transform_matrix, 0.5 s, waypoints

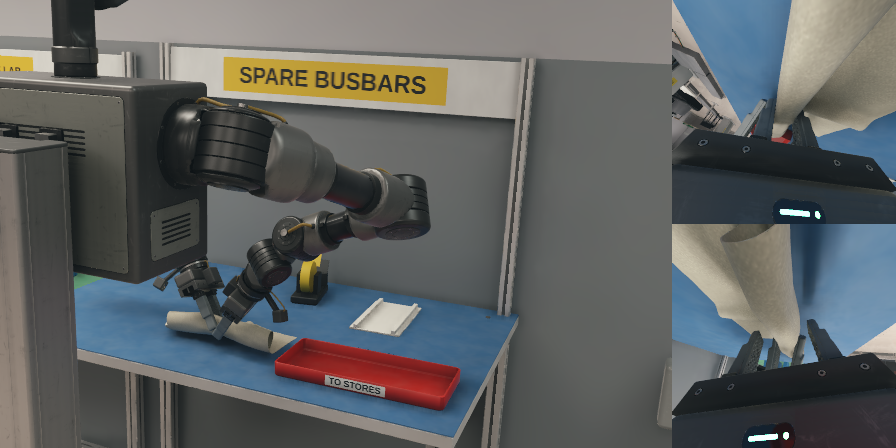R 456 -11 927, 20 58 -79, -97 -1 -25, 62. L 454 15 924, -21 -57 -80, 97 0 -25, 23. Base. Camera -820 -798 1514, 89 38 -23, 40 -92 4
right matrix: 0.147 -0.969 0.198 0.456 -0.816 -0.006 0.578 -0.011 -0.559 -0.247 -0.792 0.927; gripper: 0.062
left matrix: -0.140 0.968 -0.206 0.454 0.824 -0.001 -0.566 0.015 -0.548 -0.249 -0.798 0.924; gripper: 0.023
base: 0.000 0.000 0.000

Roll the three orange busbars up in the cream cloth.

right matrix: 0.402 -0.711 0.577 0.456 -0.819 0.003 0.574 -0.011 -0.410 -0.703 -0.581 0.927; gripper: 0.022
left matrix: -0.398 0.716 -0.573 0.455 0.822 0.001 -0.570 0.014 -0.408 -0.698 -0.589 0.927; gripper: 0.013
